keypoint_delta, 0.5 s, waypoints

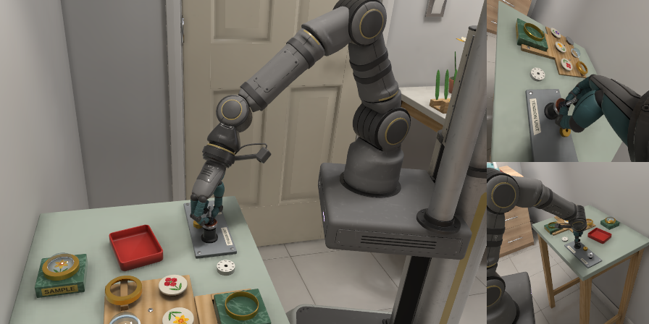R -49 500 726, 3 100 -2, -57 0 -82, 6, tips 15 24 90, 15 49 91, 5 36 62. Base. Camera 1368, 2 45 89, 100 -4 0

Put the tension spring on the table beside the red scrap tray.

R501488501496499495502499503t500503499i501497499m500500495 B500501500
